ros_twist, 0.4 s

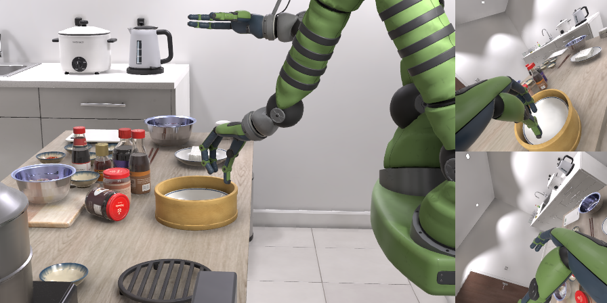R 583 -243 464, 90 43 9, 44 -89 -14, 118, tips 15 -28 141, 23 110 144, 6 110 144. L 530 -80 123, 28 -19 -94, -78 52 -34, 29, tips 15 -19 147, 23 -63 144, 6 -63 143. Camera 443 1366 561, 5 -96 -26, -100 -5 0

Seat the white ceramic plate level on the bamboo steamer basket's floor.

right_twist: {linear: {x: -0.001, y: 0.000, z: 0.000}, angular: {x: 0.00, y: 0.00, z: 0.00}}
right_gripper: {position: 0.118}
right_thumb: {thumb_x: 0.000, thumb_y: 0.000, thumb_z: 0.000}
right_index: {index_x: 0.000, index_y: 0.000, index_z: 0.000}
right_middle: {middle_x: 0.000, middle_y: 0.000, middle_z: 0.000}
left_twist: {linear: {x: -0.020, y: 0.014, z: 0.143}, angular: {x: -0.03, y: -0.05, z: 0.00}}
left_gripper: {position: 0.030}
left_thumb: {thumb_x: 0.000, thumb_y: 0.000, thumb_z: 0.000}
left_index: {index_x: 0.000, index_y: 0.000, index_z: 0.000}
left_middle: {middle_x: 0.000, middle_y: 0.000, middle_z: 0.000}
